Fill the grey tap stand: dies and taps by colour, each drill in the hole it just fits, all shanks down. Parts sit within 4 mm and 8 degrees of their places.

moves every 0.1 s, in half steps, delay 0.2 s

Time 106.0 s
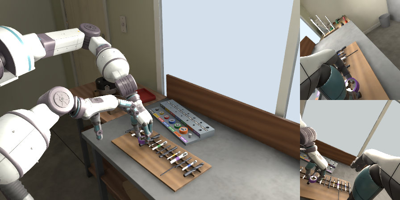C526 R463626469527592529583463542119t521486652i530630654m506630654e371611343 L494676526502600500428502569021t521472653i523417654m509445578e414588636

L633496542501474498500
L628498539501474498500
L618500536501476498500
L598508531501482498500
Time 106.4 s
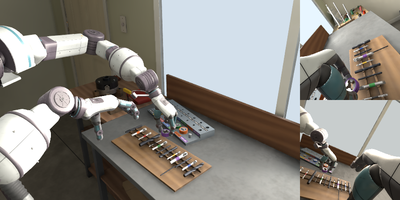C526 R463626469527592529583463542119t521486652i530630654m506630654e371611343 L518674534501600499418502557021t521472653i523417654m509445578e421597630

L581514527502486496500
L557516520504490497500e523522476
L537516512504492497500
L520514505
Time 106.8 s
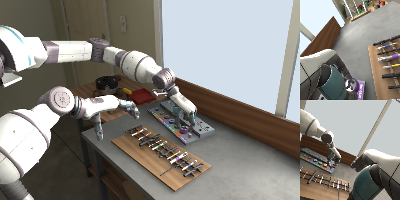C526 R463626469526592529583463542119t521486652i530630654m506630654e371611343 L538676540501600499411501546021t521472653i523417654m509445578e427604624

L508512502501498498500
hold
L499502502
hold
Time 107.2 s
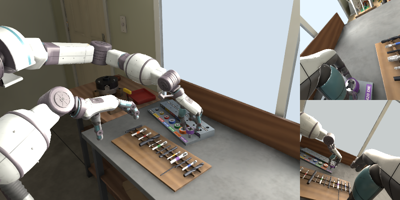C526 R463626469526592529583463542119t521486652i530630654m506630654e371611343 L541679541502600500410501544021t521472653i523417654m509445578e428605622

hold
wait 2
L500502500
L498504499
L498504499499500502500
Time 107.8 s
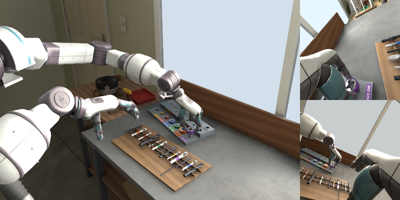C526 R463626469526592530583463542119t521486652i530630654m506630654e371611342 L541679541502600500410502544021t521472653i523417654m509445578e428605622

L498504499
L500502500501500503500
L500504500
L500504500
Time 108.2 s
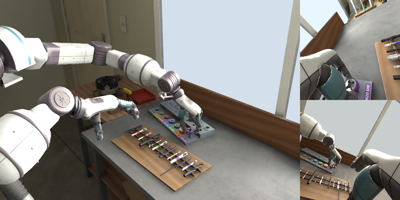C526 R463626469526592530583463542119t521486652i530630654m506630654e371611343 L541680541501600500410501544021t521472653i523417654m509445578e428606622

L500508500
L500508500
L500508500
L500508500
